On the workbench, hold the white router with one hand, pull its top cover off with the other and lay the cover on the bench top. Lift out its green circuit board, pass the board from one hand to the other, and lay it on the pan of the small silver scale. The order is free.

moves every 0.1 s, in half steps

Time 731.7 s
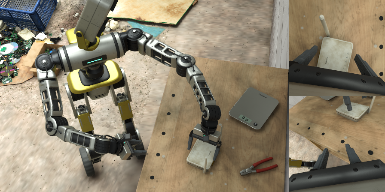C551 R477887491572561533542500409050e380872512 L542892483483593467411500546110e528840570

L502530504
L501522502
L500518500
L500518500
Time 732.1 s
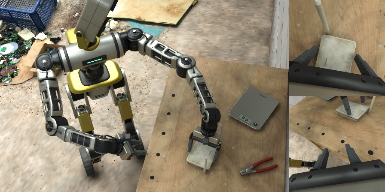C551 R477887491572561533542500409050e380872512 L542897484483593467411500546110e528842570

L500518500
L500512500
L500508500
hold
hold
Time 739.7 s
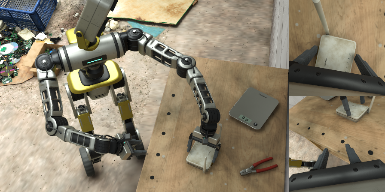C551 R477887491572561533542500409050e380872512 L542898484482593467412500547110e528843570

R500500500 L500512500
L498508501
hold
L500508500
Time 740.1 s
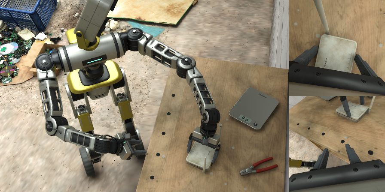C551 R477887491572561533542500409050e380872512 L542898484482593467411499547110e528843570

hold
hold
L500500500
L500492500
L498490501496498491500e515484517
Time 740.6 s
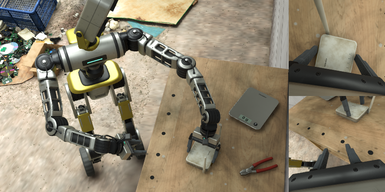C551 R477887491572561533542500409050e380872512 L542898484482593467412499547110e528843570

L495494503494498487500
L495504503496500491500
L498510501
L504508498
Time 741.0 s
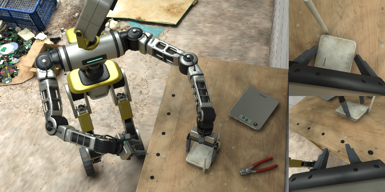C551 R477887491572561533542500409050e380872512 L541898484488593464411506546110e531841574

L507504497
L505502496502500504500
L505504497503500507500
L504504498503500507500
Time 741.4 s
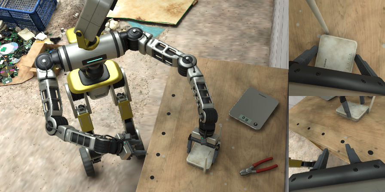C551 R477887491572561533542500409050e380872512 L542899484486593465411503546110e529842572

L504504498503500507500
hold
L500504500
hold
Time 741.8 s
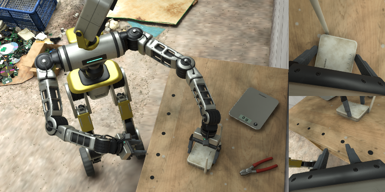C551 R477887491572561533542500409050e380872512 L542899483483593467411500546110e528843570

hold
hold
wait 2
L500502500501498502490
hold
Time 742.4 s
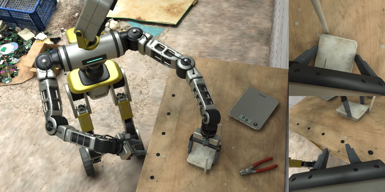C551 R477887491572561533542500409050e380872512 L542899483483593467411500545109e528843570

hold
L498502501500500500500
hold
L500502500
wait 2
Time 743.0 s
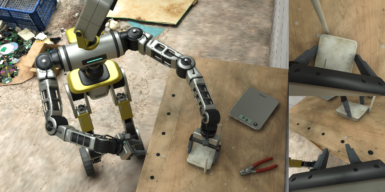C551 R477887491572561533542500409050e380872512 L542899484483593466411500545109e528843570

R503500501500500500486 L500488500
R506500504 L497472504500502500500
R510500507 L482464517500510500500
R514498511 L463468535500520500500
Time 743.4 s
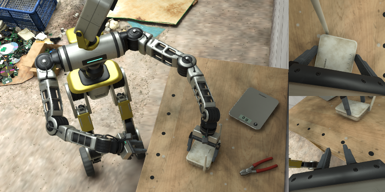C551 R478887492572561533542500409036e381872512 L541895485482593467412500548109e530841572

R519500513 L449482551500528500500
R523500516 L437490558500532500500
R526500519 L432492563501536502500
R526500519 L433492564501536502500
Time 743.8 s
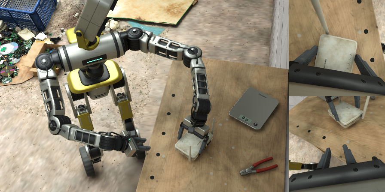C551 R483887495572561533542500409036e384871513 L528892497475593472426500567109e537840585

R523500516 L433494564500536500500
R520498515 L433494564500536500500
R516500510e507502501 L435494564501536502500e512492534
R512500507e512504501 L439494559501534502500
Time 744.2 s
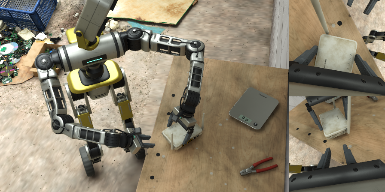C551 R488887498572561533542500409036e387871513 L513891511468593479446500584109e540839594

R507500506 L452496544502526499500
R504498505 L469496528502516499500
L486498513
hold
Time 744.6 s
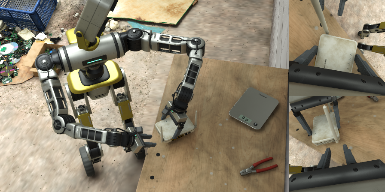C551 R489886499572561533542500409036e388872514 L506891518466593484458500591109e541839597

hold
hold
R514510507500498500500
R528522513
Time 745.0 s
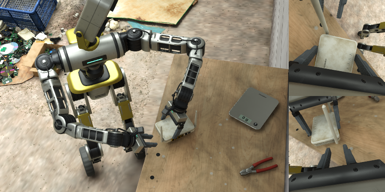C551 R491888500571561534543500410036e389872514 L506891518466593484458500591109e541839597

R537526518
R534528517500500500486
R530524512
R522520510
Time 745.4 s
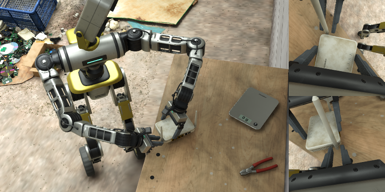C551 R498893503571561534543500410022e395872517 L506891518466593484458500591109e541839597

R511510506
hold
hold
R500500500500500500492
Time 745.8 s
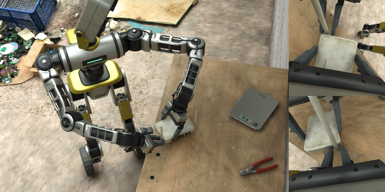C551 R499894504571561534543500410017e396872518 L506891518466593484458500591109e541839597

hold
R500500500500500500486
hold
L500500500
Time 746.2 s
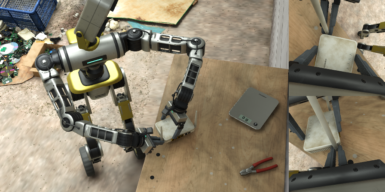C551 R499895503571562534543500410009e396872518 L506891518466593485458500591109e541839597

R501508502 L500508500
R501520502 L500520500
R501528502 L500528500
R500528500 L500528500
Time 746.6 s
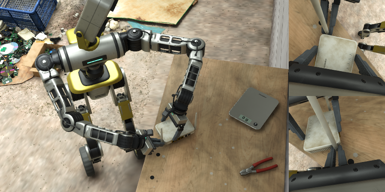C551 R499899504571562534543500410009e397873519 L506895518466593484458500591109e541840597

R500526500 L500526500
R500522500 L500520500
R500514500 L500506500
L500492500
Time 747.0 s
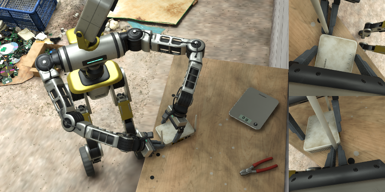C551 R499903504571561534543500410009e397875520 L506899518467593485457499590109e541841597

L499482498
R498502501 L500482500
L501486502
R500504500 L501486502
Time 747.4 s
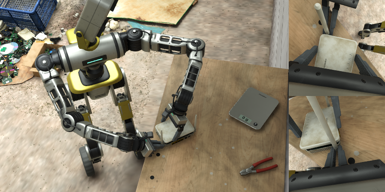C551 R499903504571561534543500410009e397875520 L506895518466593484458500591109e541840597

L500484500
L500486500
L500492500
hold
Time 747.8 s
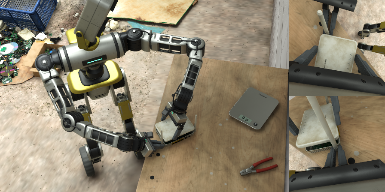C551 R499903504571561534543500410009e397875520 L506893518466593484457500591109e541840597

hold
R500502500 L492498517
R500500500 L484496536
L479494559
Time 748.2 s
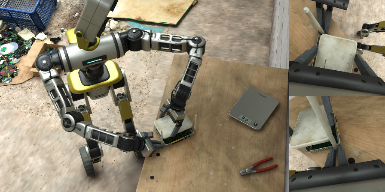C551 R499903504571561534543500410009e397875520 L504892523466593484457500590109e542840600

R500500500500500500527 L482494570
L517496565
L558496552
L580496544501502502500
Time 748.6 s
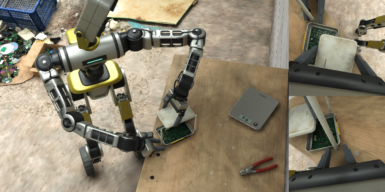C551 R499903504571562534543500410036e397875520 L510891537466593484458500591109e543839614

R497498499 L585498540
R486486493 L587498539
R469474486500500500508 L587500539
R447458476499500503500 L585508540
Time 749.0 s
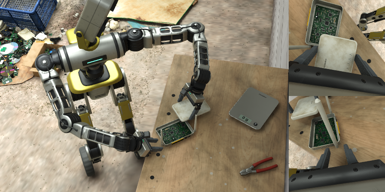C551 R494899502571562534543500410044e394875518 L529891545466593484458500591109e543840625

R436448477498500505500 L579522541
R449450509497500508500 L560538538
R472462548496500511500e472504493 L544546532
R497478579494500511500 L528542522
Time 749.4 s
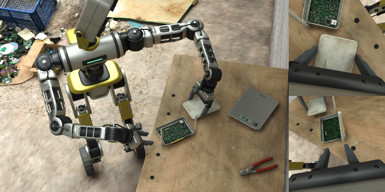C551 R485889506567567531542500409044e384874514 L541899553466593484458500591109e542840631

R515488594494500511500 L514534511
R531494598493500514500 L504528505
R544498590493500514500 L501524502
R561508564495500513500 L500514500
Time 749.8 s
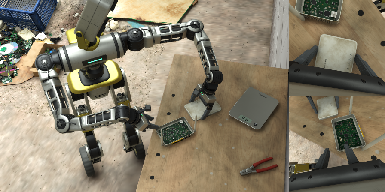C551 R493889526560575528542500409044e390873516 L542904554466593484458500591109e542841631

R572516535496500511500 L499504498500500500510
R561516513497498508500
R540512501498500505500
R518506496498500501500
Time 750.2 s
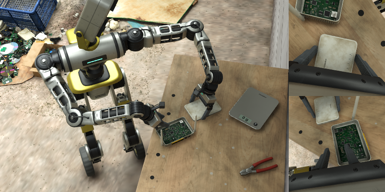C551 R504892529555579526542500409044e404868520 L542905554466593484458500591110e542841631

R505502497 L500504500501500497500
L500502500506500489500
L500500500510500480500
L498500501512500474500
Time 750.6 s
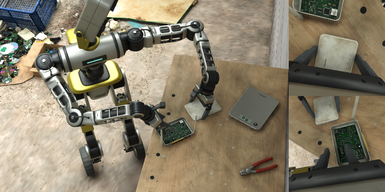C551 R504892529556579526543500410044e404868520 L542905554476596489458500591110e542841630

L500500500513500472500
L500498500513500472500
L500498500511500473500
L502496499511500473500e506494480
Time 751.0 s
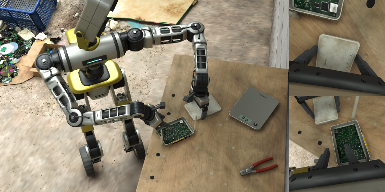C551 R504892529556579526543500410044e404868520 L542905554497600498458500591110e542841627

L501496497510500475500
R500500500 L499492498508500485500
L498486501
L501474502
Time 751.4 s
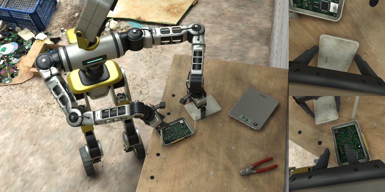C551 R504892529556579526543500410044e404867520 L542902554506600503458500591110e543840624

L501466502
L500466500
L500470500
L500482500
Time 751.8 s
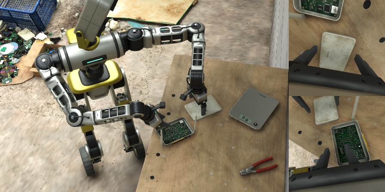C551 R504892529556579526543500410044e404867520 L543895554506600503458500591110e543839624

hold
hold
R506512495500500500471 L500500500
R509524491500498500500
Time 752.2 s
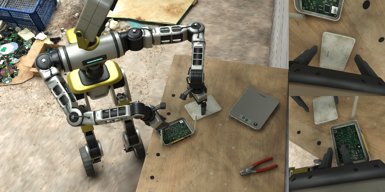C551 R505893528556579526543500410015e404867521 L542895554506600503458500591110e543839624

R510530493
R508530494500498500500
R505528496e505514511
R502526499
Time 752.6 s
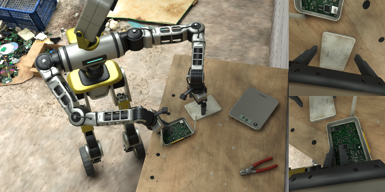C551 R506900527555579527544500410015e406869523 L542895554506600503458500591110e543839624

R500524500
R500518500
R500512500
R500504500
